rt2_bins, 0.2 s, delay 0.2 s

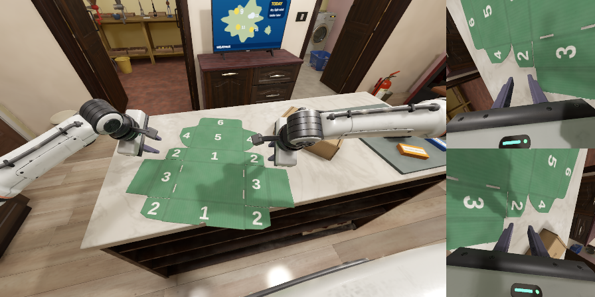R 487 -287 923, 50 -18 -85, 80 -29 53, 40. L 628 118 922, 50 -18 -85, -80 28 -53, 40. Base. Head -14 46. Camera 149 -20 1347, 68 -17 -72, -25 -97 0

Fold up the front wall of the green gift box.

0 124 129 120 128 128 128 176 124 129 120 128 128 128 176 128 128 128 128 128
